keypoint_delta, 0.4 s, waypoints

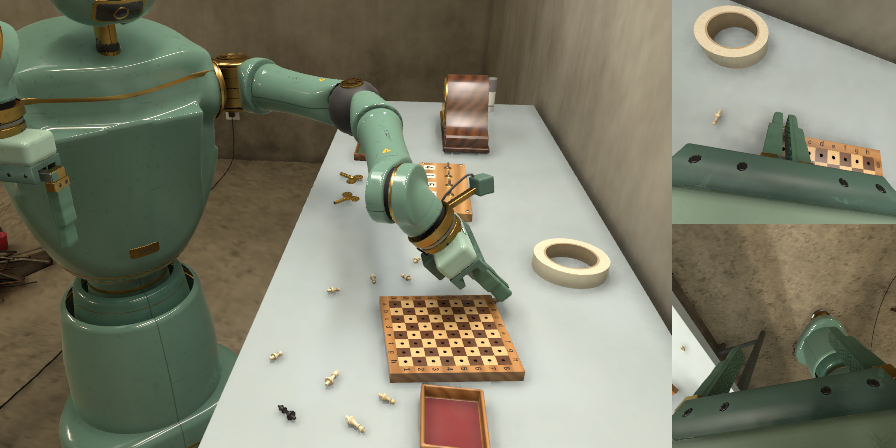R -373 316 601, 0 100 0, -97 0 22, 110. L 224 448 669, 71 70 1, 0 1 -100, 6. Camera 1283, 0 46 89, 100 1 0

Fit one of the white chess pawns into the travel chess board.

R500500500 L493479500488511495487512504
